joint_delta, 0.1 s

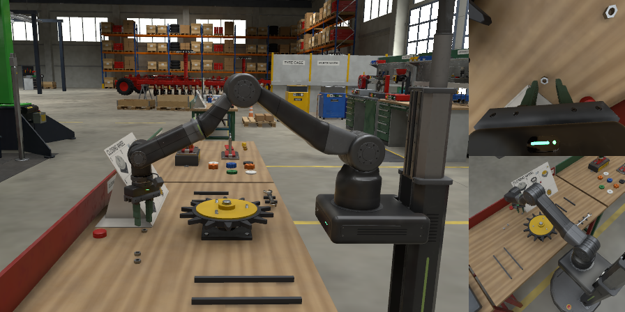R joints -7 71 44 0 65 46, 760 25 44, 0 0 -100, 62 78 0, 35. Torso joints 496. Base. Camera 491 1293 510, -2 -98 -19, -100 2 1

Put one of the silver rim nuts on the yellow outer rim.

R500503505500488499500 B500500500
